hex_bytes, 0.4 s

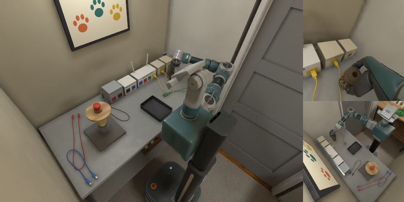R 183 830 1155, -18 98 4, 27 1 96, 55, tips 16 13 125, 22 88 129, 6 79 126, -10 43 56, -22 41 51. Base. Camera 961, 2 73 69, 100 -2 0

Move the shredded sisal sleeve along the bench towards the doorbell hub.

6B4B677DB8008008009447EF80B7FF800800800800800800800800800800800800800800800
